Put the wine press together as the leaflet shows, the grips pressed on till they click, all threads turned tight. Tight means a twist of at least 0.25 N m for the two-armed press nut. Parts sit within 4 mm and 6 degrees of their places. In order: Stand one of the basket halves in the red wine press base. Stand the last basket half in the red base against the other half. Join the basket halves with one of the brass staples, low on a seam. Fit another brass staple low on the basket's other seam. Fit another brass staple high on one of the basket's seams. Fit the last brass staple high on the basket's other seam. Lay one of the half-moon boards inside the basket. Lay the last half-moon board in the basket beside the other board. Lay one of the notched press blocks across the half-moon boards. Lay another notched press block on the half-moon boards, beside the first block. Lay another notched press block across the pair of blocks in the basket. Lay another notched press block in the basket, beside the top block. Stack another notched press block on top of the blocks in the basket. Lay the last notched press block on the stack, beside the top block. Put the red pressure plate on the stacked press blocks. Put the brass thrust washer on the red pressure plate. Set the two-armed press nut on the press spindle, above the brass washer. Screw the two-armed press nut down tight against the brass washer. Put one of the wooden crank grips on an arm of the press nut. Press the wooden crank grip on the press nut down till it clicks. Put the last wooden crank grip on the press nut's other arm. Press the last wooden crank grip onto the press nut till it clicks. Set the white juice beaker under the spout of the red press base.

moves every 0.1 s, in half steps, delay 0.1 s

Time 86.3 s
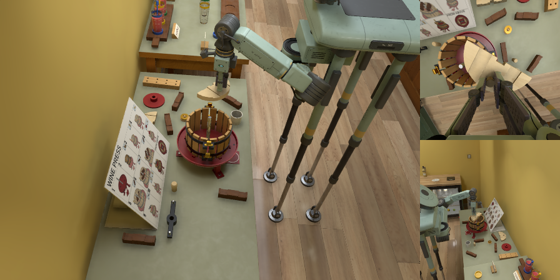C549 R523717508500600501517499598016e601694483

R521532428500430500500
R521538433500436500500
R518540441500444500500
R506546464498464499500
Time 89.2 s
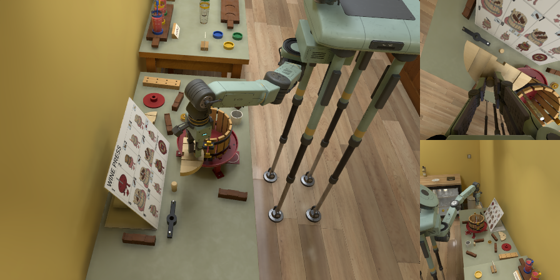C549 R502731436499600500453499588016e569701487

R522612502498500503500
R525614506
R525610506501500503500
R523610505
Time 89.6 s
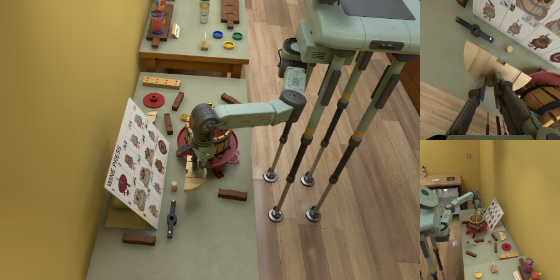C549 R506755436498600498453501588016e585714478

R523608505501502503500
R518594504
R512574503
R506550501
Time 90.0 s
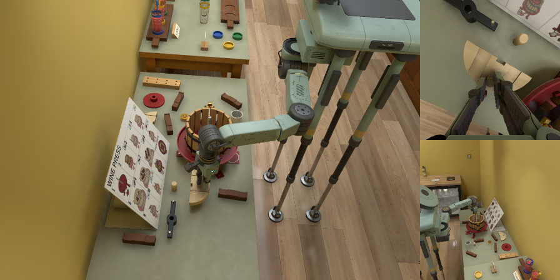C549 R511778437496600499454499589016e595725475

R502528501
R500510500
hold
hold
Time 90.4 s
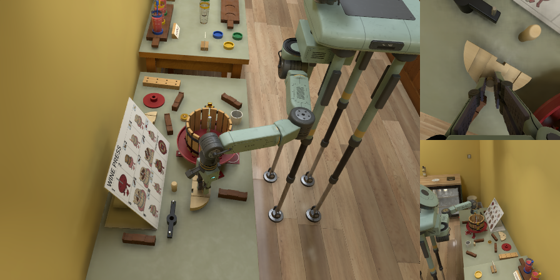C549 R511785437496600499453499589016e596729475

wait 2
R500500500
R500502500
R500506500
R500510500
